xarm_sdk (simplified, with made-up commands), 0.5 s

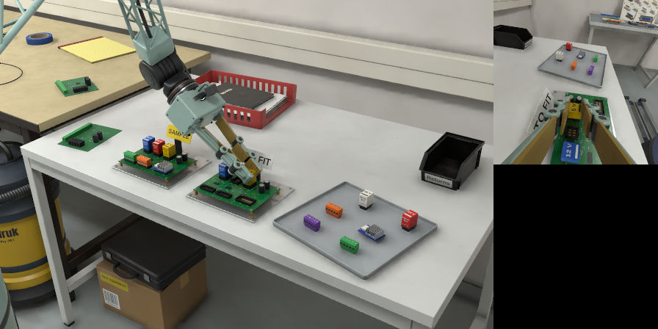R 805 -5 67, 1 -77 -63, -100 -1 0, 26. Camera -172 -748 753, 70 53 -48, 60 -80 -3
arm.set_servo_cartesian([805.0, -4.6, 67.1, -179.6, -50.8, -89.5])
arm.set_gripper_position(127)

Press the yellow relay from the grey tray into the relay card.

arm.set_servo_cartesian([804.9, -3.8, 68.4, -179.6, -50.8, -89.0])
arm.set_gripper_position(186)
